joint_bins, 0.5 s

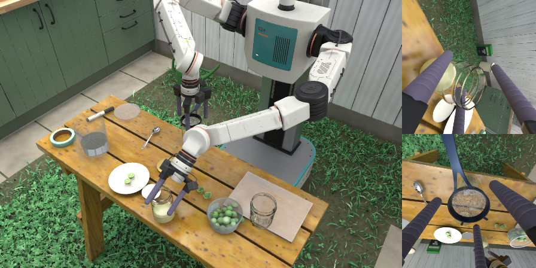R joints 128 28 52 102 97 77 159, 591 -91 872, 5 2 -100, -83 55 -3, 105. L joints 89 14 78 57 -118 -47 -17, 943 42 827, 80 -10 -59, 58 -7 81, 86. Torso joints 597. Camera 1377 554 1725, -59 -45 -68, -60 80 -1

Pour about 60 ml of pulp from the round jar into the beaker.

135 129 131 127 131 137 122 230 137 130 125 136 132 118 128 101 128
